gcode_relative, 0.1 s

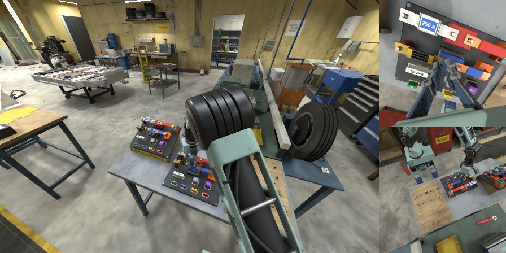R 434 332 86, 0 0 -100, 58 -81 0, 12. Base. Camera 1 168 691, 75 30 -59, 37 -93 0

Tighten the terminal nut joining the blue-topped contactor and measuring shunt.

G91 G1 X0.2 Y1.3 Z0.0 A0.0 B0.1 C-12.1 S0.3
